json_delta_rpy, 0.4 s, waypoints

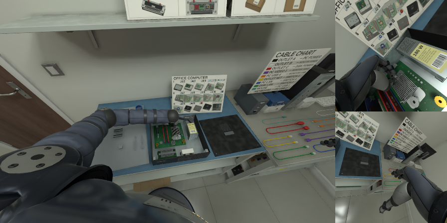R 409 -410 374, 0 0 -100, 100 0 0, 96, tips 15 -12 123, 21 106 124, 4 106 125, -13 107 122, -28 104 102. L 550 142 65, -9 0 -100, -98 -18 9, 10, tips 16 -34 123, 24 -58 125, 7 -60 125, -9 -40 60, -21 -41 54. Base. Camera 120 28 727, 60 24 -76, 37 -93 0

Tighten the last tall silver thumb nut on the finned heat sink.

{"right": {"position": {"x": 1.4, "y": 0.0, "z": -0.2}}, "left": {"position": {"x": 3.0, "y": 0.1, "z": 0.2}, "rotation": {"roll": -2.1, "pitch": 6.8, "yaw": -44.8}, "grip": 0.00, "thumb": {"thumb_x": 0.1, "thumb_y": -12.2, "thumb_z": -3.7}, "index": {"index_x": -1.2, "index_y": 5.9, "index_z": -2.0}, "middle": {"middle_x": -0.6, "middle_y": 6.3, "middle_z": -3.1}, "ring": {"ring_x": -1.0, "ring_y": -1.0, "ring_z": -3.0}, "little": {"little_x": -0.1, "little_y": -1.2, "little_z": -2.7}}}
